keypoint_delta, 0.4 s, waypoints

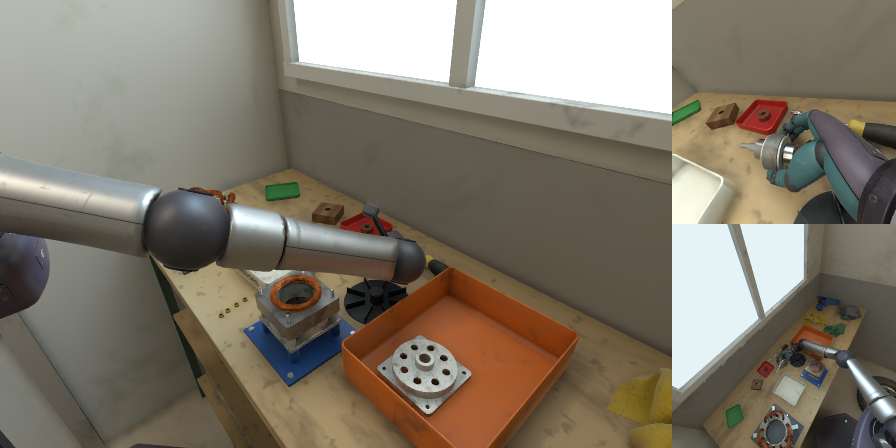R 51 511 717, -56 64 53, 70 0 72, 50, tips 17 12 124, 24 79 125, 6 76 125, -10 43 56, -22 42 51. Base. Camera 1360, -3 51 86, 100 5 0

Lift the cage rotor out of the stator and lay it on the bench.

R500498499510501511489501490t503538490i498481497m500485495r499500500l500500500 B500500500
